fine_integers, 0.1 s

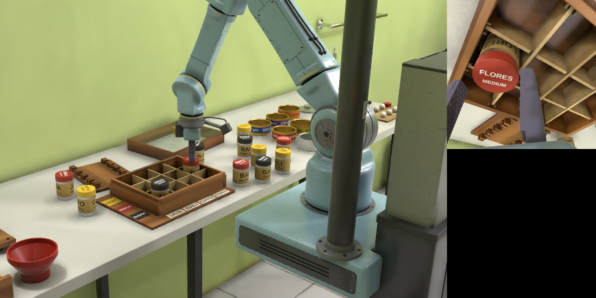R 495 25 853, 0 0 -100, -71 71 0, 55. Base. Camera -591 1124 1453, 62 -70 -35, -74 -67 1
49531,2530,85275,-12036,28997,-53,5541,0,0,0

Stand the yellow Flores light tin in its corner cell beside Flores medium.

48759,36,88250,-12019,29013,-50,5543,3,2,-1
